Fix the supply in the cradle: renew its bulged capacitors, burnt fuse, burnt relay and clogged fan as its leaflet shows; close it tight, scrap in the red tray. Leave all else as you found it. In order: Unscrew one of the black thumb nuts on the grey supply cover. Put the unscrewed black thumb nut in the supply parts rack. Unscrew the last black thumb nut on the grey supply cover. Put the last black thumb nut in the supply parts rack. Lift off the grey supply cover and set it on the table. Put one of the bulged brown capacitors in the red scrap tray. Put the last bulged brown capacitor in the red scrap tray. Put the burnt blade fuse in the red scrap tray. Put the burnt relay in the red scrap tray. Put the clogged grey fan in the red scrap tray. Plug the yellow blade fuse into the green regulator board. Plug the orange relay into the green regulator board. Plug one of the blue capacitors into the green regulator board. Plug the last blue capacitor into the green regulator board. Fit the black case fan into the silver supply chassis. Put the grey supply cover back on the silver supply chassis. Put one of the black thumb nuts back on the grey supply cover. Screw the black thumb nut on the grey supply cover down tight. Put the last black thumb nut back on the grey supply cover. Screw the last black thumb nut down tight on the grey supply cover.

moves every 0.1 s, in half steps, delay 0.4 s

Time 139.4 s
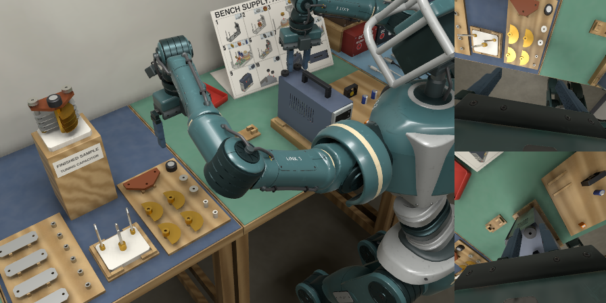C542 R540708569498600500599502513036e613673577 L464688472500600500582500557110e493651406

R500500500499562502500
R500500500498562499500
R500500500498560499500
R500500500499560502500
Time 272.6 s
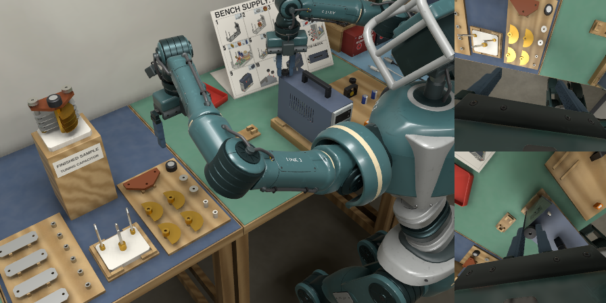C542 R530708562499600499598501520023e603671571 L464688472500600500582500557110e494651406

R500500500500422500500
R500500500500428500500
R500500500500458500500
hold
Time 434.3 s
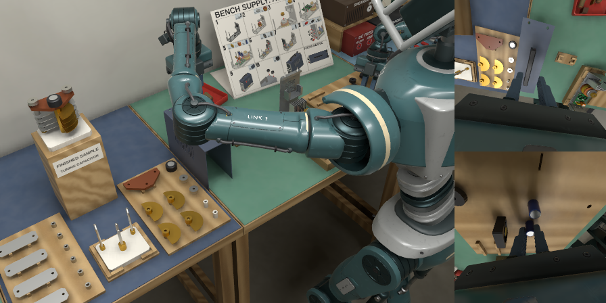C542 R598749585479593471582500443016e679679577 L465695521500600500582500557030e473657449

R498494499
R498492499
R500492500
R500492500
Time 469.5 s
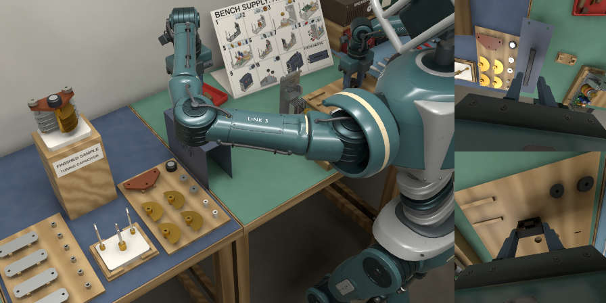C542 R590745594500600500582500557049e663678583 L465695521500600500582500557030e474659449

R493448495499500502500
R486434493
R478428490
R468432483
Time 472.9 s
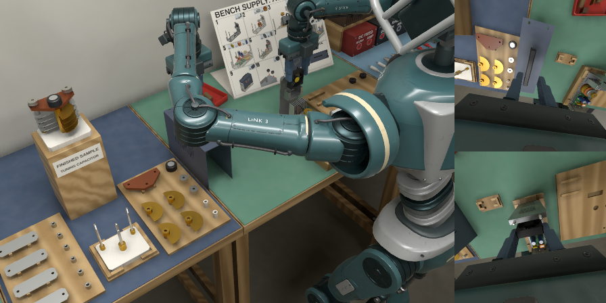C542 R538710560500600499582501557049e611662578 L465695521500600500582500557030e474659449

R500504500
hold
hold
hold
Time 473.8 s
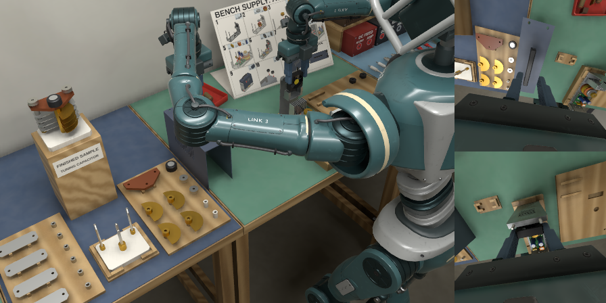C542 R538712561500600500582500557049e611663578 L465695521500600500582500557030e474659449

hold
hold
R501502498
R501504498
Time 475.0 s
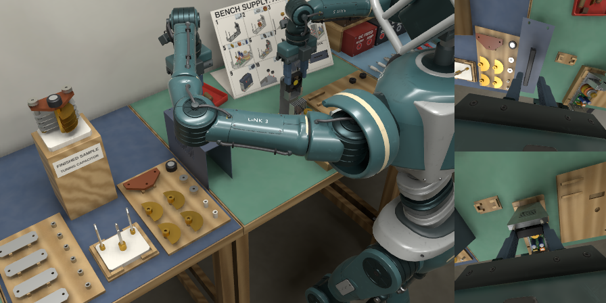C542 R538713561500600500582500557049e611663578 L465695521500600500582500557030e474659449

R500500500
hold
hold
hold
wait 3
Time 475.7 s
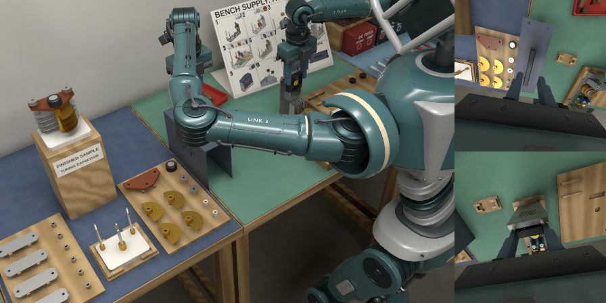C542 R538713561500600500582500557049e611663578 L465695521500600500582500557030e474659449

hold
R499500502
R499500504
R499498504
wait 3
R498502499
R498504499
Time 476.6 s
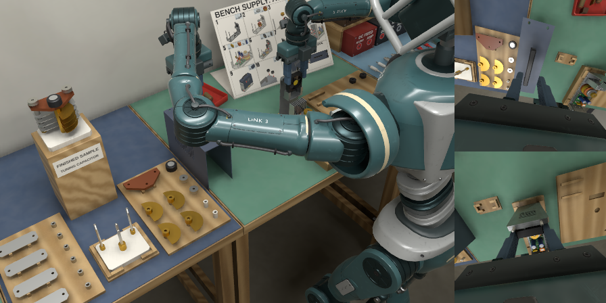C542 R538712562500600500582500557049e611663578 L465695521500600500582500557030e474659449

R500504500
hold
R500504500
R500504500
R500504500
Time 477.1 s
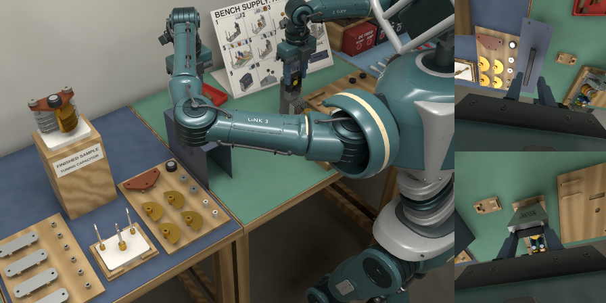C542 R538713561500600500582500557049e611664578 L465695521500600500582500557030e474659449

R500504500
R502506501
R501506498
R501508498
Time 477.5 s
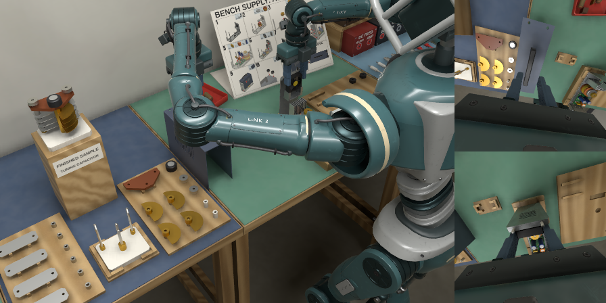C542 R538714561500600500582500557049e611664578 L465695521500600500582500557030e474659449

R501508498
R500506500
R500506500
R500506500
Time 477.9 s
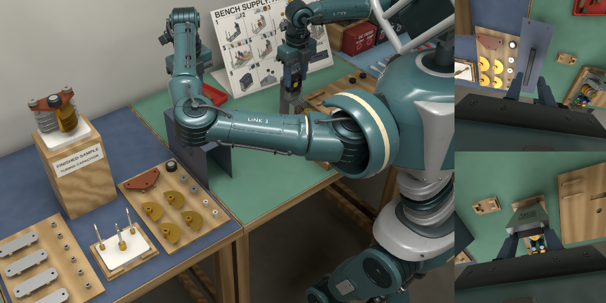C542 R538715561500600500582500557049e611665578 L465695521500600500582500557030e474659449

R500506500
R500506500
R500506500
R500506500
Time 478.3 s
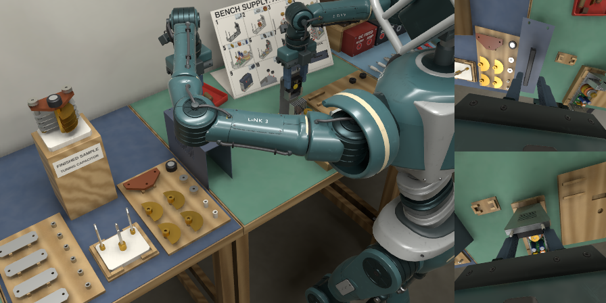C542 R538717561500600500582500557049e611665578 L465695521500600500582500557030e474659449

hold
R499502502
R499502502
R500504500
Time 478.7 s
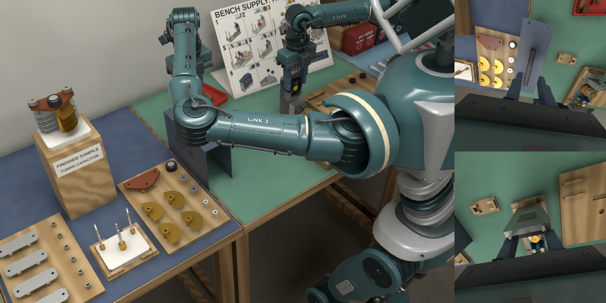C542 R538718561500600500582500557049e611666578 L465695521500600500582500557030e474659449

R500504500
R498504499
R498504499
R500504500
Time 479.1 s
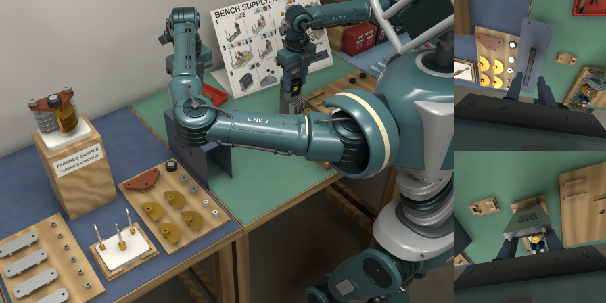C542 R538718561500600500582500557049e611666578 L465695521500600500582500557030e474659449

R500504500
R500506500
hold
hold
R500500500
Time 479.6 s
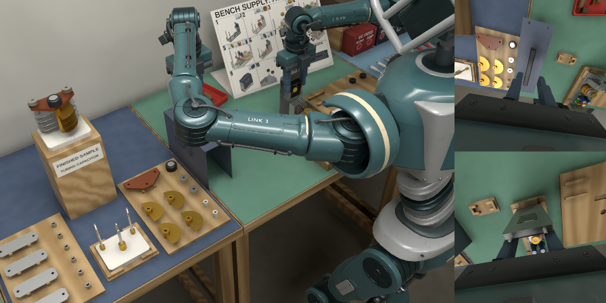C542 R538719561500600500582500557049e611667578 L465695521500600500582500557030e474659449

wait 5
R500500500500500500514
R500500500500500500510
hold
hold
R500498500
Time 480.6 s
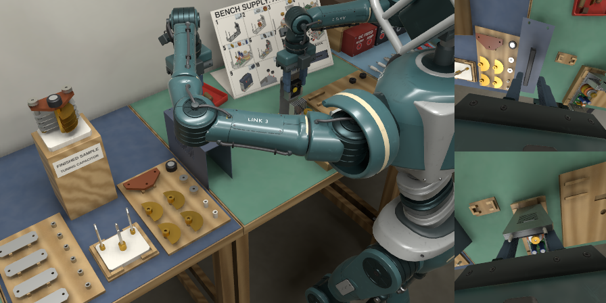C542 R538719561500600500582500557049e611667578 L465695521500600500582500557030e474659449

R500494500
R500490500
R501490498
R501490498
R501488498
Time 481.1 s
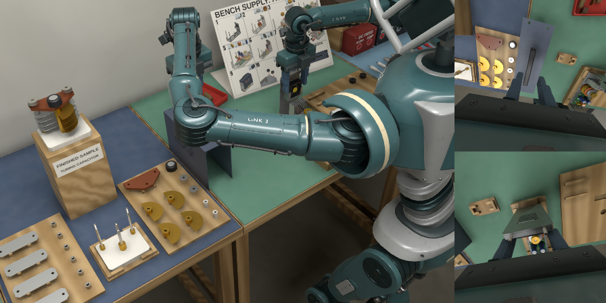C542 R538719561500600500582500557059e611666578 L465695521500600500582500557030e474659449

R501486498
R501484498
R502478497
R503468492
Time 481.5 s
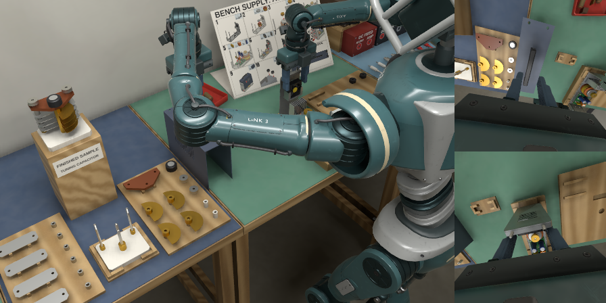C542 R538717561500600500582500557059e611665578 L465695521500600500582500557030e474659449

R504466491
R506472492
R503484495
R501494498
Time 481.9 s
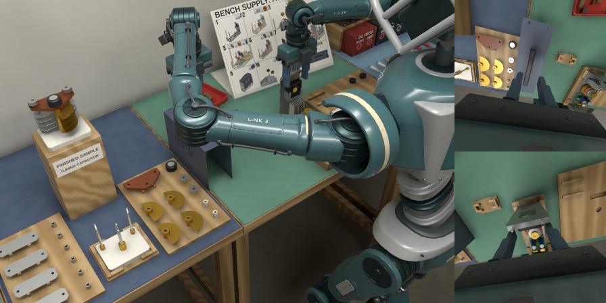C542 R538712560500600500582500557059e611663578 L465695521500600500582500557030e474659449

hold
hold
R512496508
R525494517500500500497
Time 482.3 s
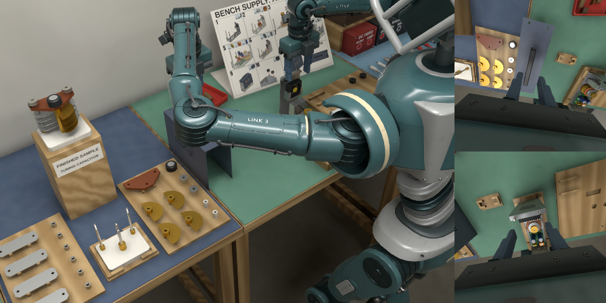C542 R539707559500600500582500557059e611661578 L465695521500600500582500557030e474659449

R538492526500500500507
R545492533500500500497
R550500544
R555510555500500500495
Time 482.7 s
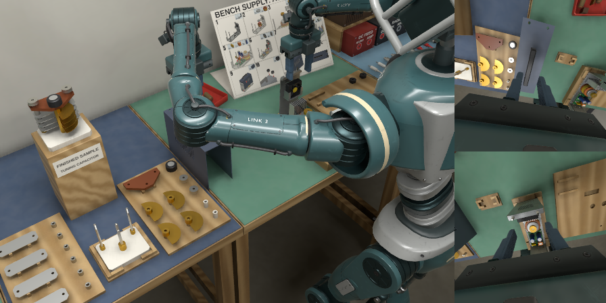C542 R542706561500600500582500557056e614661579 L465695521500600500582500557030e474659449

R557520559
R557526559500500500497
R556528556
R558530553
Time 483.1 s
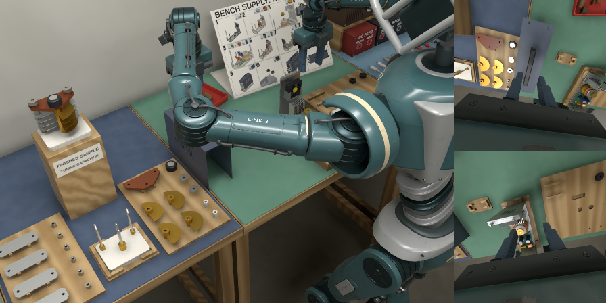C542 R552706570500600500582500557050e626661583 L465695521500600500582500557030e474659449

R558530553
R559530555500500500495
R558528560
R557528561501500498497
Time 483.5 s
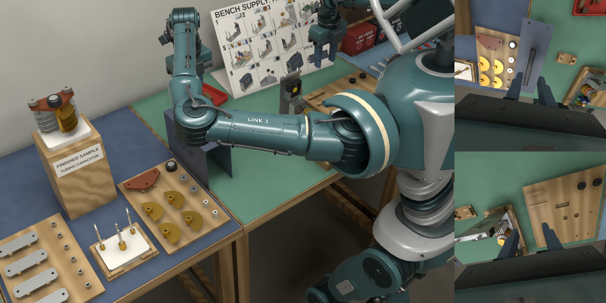C542 R565712583500600500582500557047e640665586 L465695521500600500582500557030e474659449

R555528558
R552528555500500500500
R549536556
R544546552500500500495
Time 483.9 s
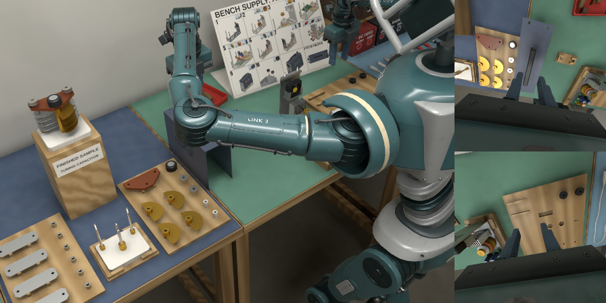C542 R578719595500600500582500557039e652669585 L465695521500600500582500557030e474659449

R540556547
R536562542e518514495
R526562525
R515554513
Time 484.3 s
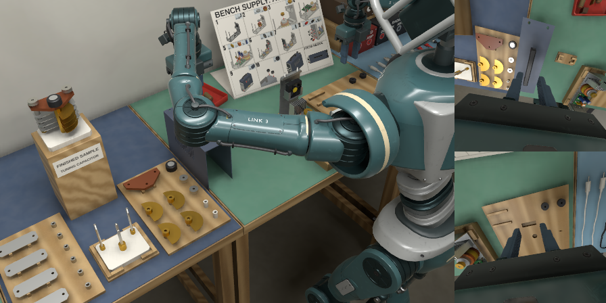C542 R589727607500600500582500557034e660672584 L465695521500600500582500557030e474659449

R507544505
R501532503
R499518502
R500506500
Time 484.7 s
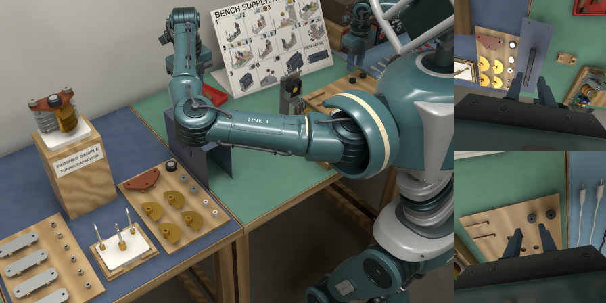C542 R595740614500600500582500557034e663676583 L465695521500600500582500557030e474659449

hold
hold
L500506500
L500514500
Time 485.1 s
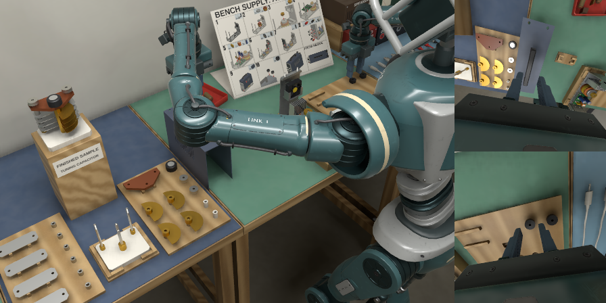C542 R595745614500600500582500557034e662677583 L465695521500600500582500557030e474659449

L498522499
L498530499
L498540499
L499546497
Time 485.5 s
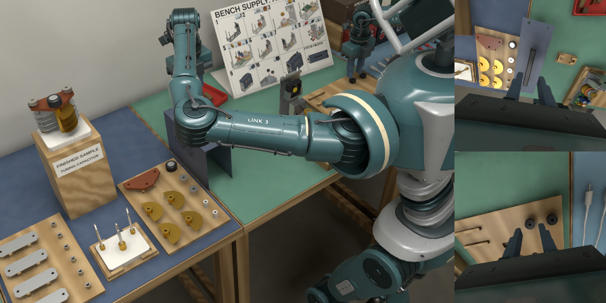C542 R595745614500600500582500557034e663677583 L465697521500600500582500557030e474660449

L499550497
L498548499
L500540500
L500532500
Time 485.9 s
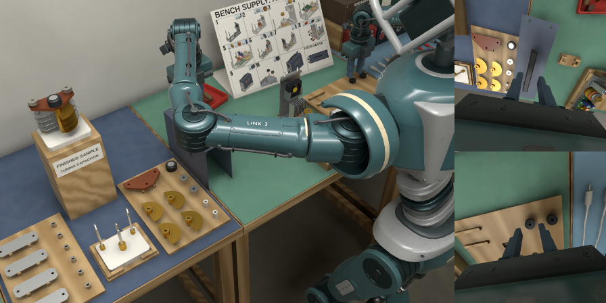C542 R595745614500600500582500557034e663677583 L465705521500600500582500557030e473663447

L500524500
L501518498
L501510498e501496496
hold
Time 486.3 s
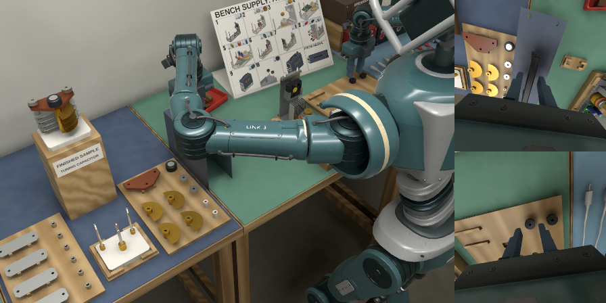C542 R595745614500600500582500557034e663677583 L465714521500600500582500557030e473666446

hold
L500498500500500500470
hold
hold
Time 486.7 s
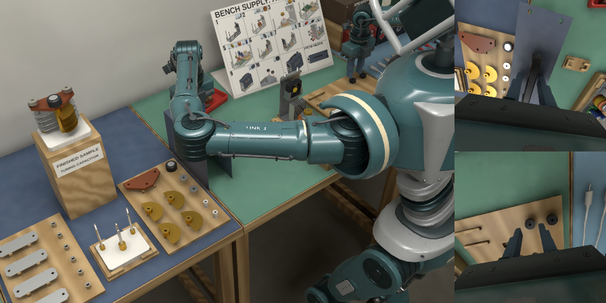C542 R595745614500600500582500557034e663678583 L465717521500600500582500557030e473666446

hold
hold
hold
hold
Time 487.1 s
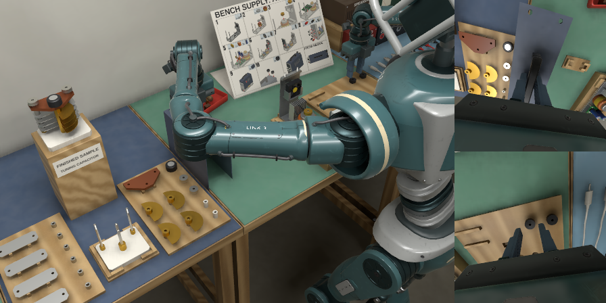C542 R595745614500600500582500557034e663678583 L465717520500600500582500557014e473666446

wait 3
L499494502
L499486502
L502472501
L504460501
L504448498
L504442501501500498500
L514438505
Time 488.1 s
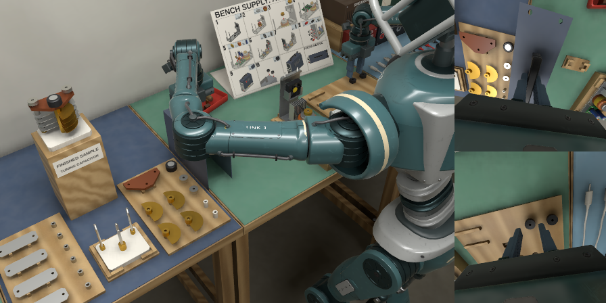C542 R595745614500600500582500557034e663678583 L465715521500600500582500557014e473666446

L524438507
L538438509
L546438510
L549438510e505468518
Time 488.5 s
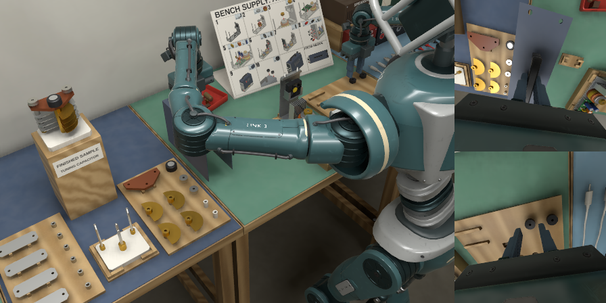C542 R595745614500600500582500557034e663678583 L466704521501600500582499557014e473662447

L549434510e509458516
L550436512e513448516
L550438512e516442516
L553440512e518438513
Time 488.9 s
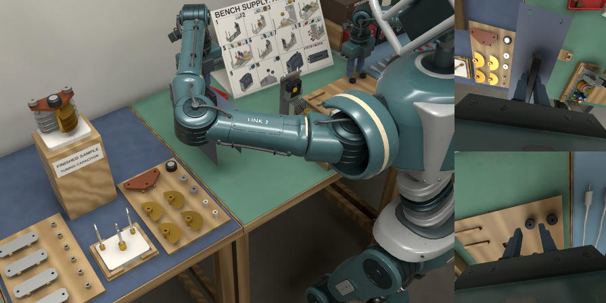C542 R595745614500600500582500557034e663677583 L475691523501600500582500557014e474656451

L554446510
L559454514e521458519
L565460518e525452520
L572464516
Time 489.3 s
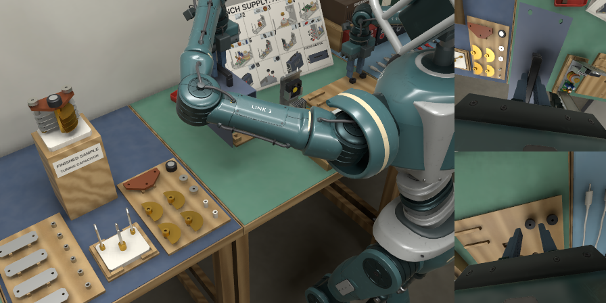C542 R595744614500600500582500557034e662677583 L486677525501600500582499557014e477644455

L573464514
L571464513e523468526
L570466512
L572470516
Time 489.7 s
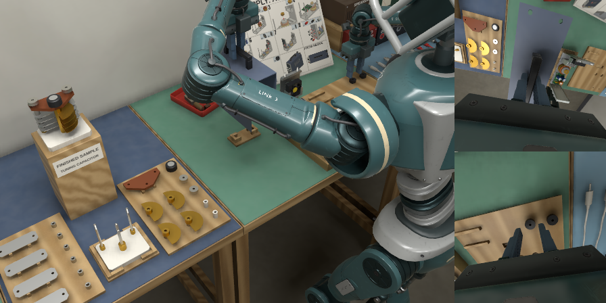C542 R595745614500600500582500557034e662677583 L499668529501600500582499557014e482635460

L571478520
L572486523
L572494526e534478538
L573496528
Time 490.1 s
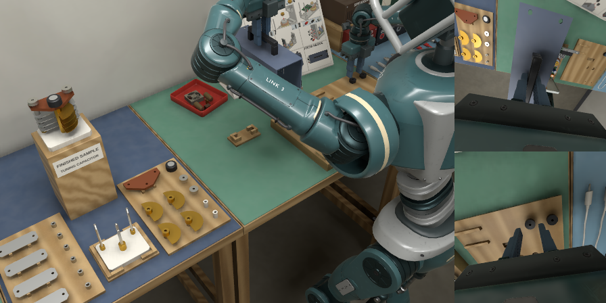C542 R595745614500600500582500557034e662677583 L513661531501600500582499557014e486630465

L573496531
L570496529
L563498524
L551506518
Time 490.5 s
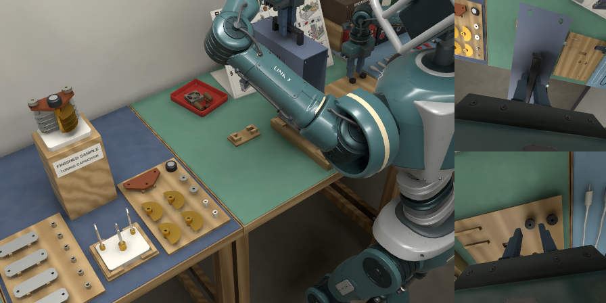C542 R595745614500600500582500557034e662677583 L531659537501600500582500557014e495624476

L534514514e522496518
L519520511
L510520507
L503518502
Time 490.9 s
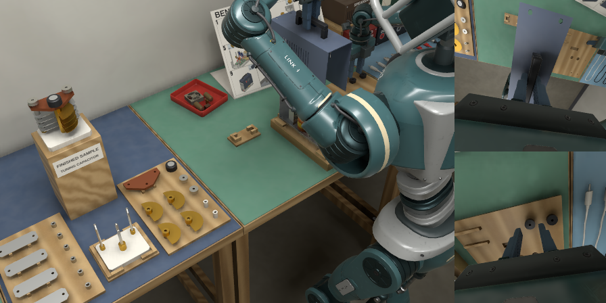C542 R595745614500600500582500557034e662677583 L546659543501600500582500557014e503622484

L500516500
hold
hold
hold
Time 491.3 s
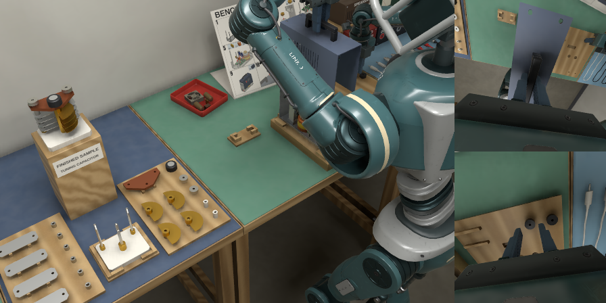C542 R595745614500600500582500557034e663677583 L550663545501600500582499557014e505623486

hold
hold
L501500498
L502502497
L502504497
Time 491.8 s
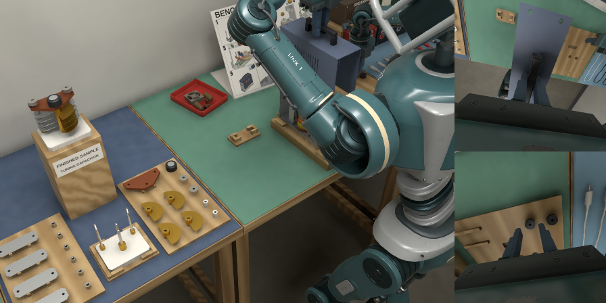C542 R595745614500600500582500557034e663677583 L550665545501600500582499557014e504624486

L501504498
L499504497499500502500
L499502497
L499502497
L501504498
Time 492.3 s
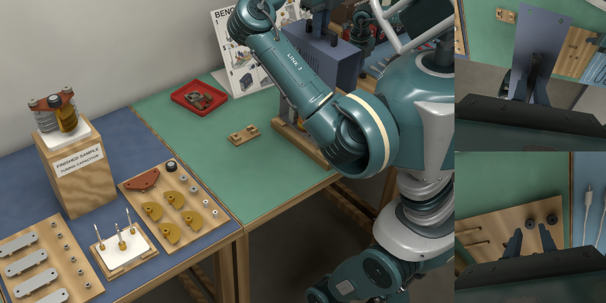C542 R595745614500600500582500557034e663677583 L550666544501600500582499557014e504624486

L500506500
L500508500
L500510500
L501510498
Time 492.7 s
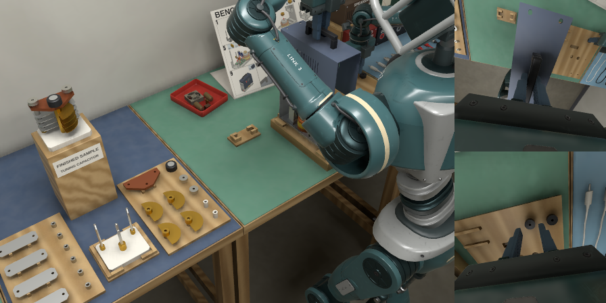C542 R595745614500600500582500557034e663677583 L550668544500600500582500557014e503624486

L501508498
L501508498
L500508500
L498508499
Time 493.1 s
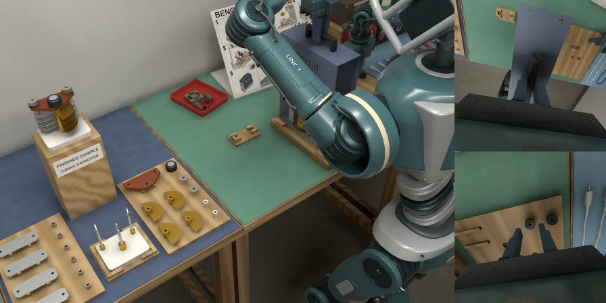C542 R595745614500600500582500557034e663677583 L550670544500600500582500557014e503626487

L498508499
L500508500
L500508500
L500510500
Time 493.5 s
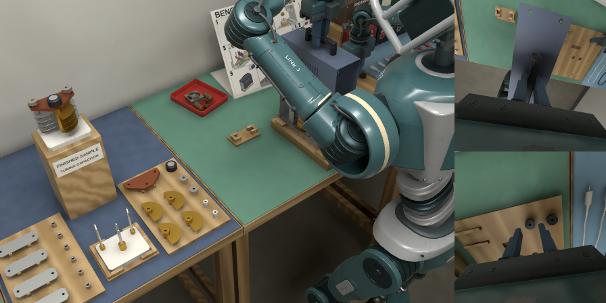C542 R595745614500600500582500557034e663677583 L550673544500600500582500557014e502627487

L500510500
L500508500
L500508500e499496497
L501508498
